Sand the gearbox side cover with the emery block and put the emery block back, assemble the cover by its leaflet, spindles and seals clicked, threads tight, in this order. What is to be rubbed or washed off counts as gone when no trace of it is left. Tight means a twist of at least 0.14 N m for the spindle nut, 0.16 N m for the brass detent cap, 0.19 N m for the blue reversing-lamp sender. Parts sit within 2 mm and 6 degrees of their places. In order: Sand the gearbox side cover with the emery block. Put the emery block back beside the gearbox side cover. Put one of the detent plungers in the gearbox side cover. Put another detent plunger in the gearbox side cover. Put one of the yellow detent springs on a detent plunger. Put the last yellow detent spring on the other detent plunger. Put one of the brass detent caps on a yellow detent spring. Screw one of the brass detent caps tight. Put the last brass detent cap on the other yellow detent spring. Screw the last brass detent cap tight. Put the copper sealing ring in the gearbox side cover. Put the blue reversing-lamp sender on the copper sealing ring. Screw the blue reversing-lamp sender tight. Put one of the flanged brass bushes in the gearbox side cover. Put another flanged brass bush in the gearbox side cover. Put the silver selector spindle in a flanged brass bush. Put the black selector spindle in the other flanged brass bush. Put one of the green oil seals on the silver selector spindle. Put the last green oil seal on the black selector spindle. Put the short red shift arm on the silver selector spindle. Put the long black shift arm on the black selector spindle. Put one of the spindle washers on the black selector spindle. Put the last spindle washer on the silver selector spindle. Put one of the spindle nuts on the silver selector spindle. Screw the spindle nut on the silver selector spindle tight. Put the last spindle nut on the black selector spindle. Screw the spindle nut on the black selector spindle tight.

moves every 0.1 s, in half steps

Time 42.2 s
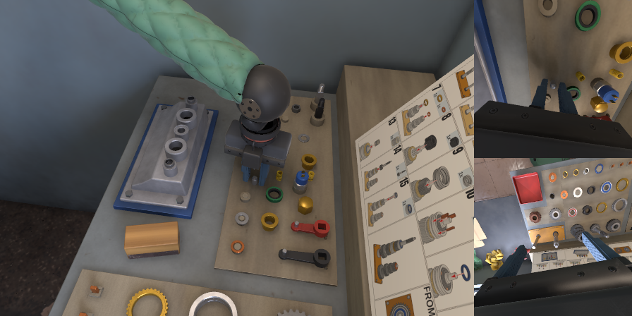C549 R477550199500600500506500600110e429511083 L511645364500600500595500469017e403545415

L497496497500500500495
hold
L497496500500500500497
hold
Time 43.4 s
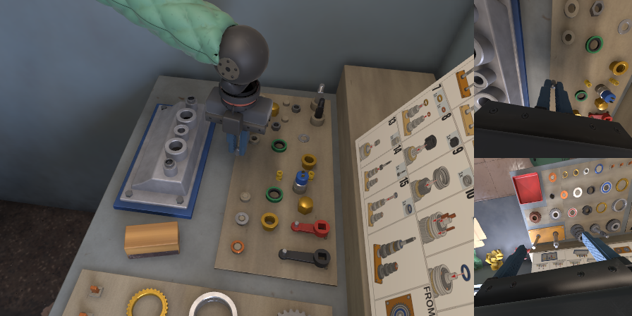C549 R477550199500600500506500600110e429511083 L502634374500600500595500469011e387543422

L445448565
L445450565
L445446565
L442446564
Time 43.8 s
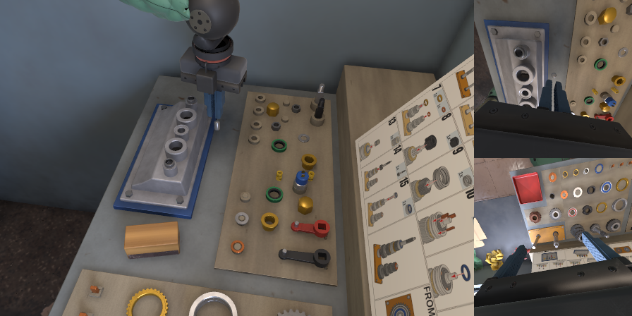C549 R477551199500600500506500600110e429511082 L489622390500600500595500469006e369545427

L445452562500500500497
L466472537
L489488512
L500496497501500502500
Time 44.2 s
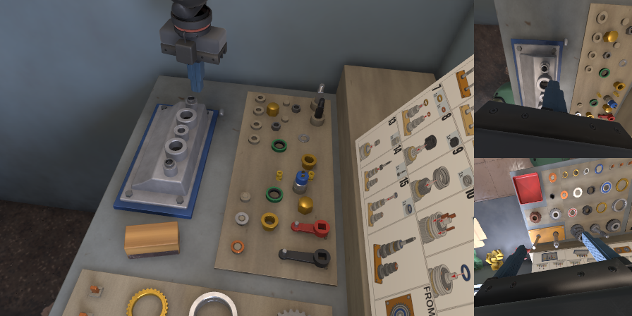C549 R476550199500600500506500600110e429511082 L482616399501600499595499468000e359546428

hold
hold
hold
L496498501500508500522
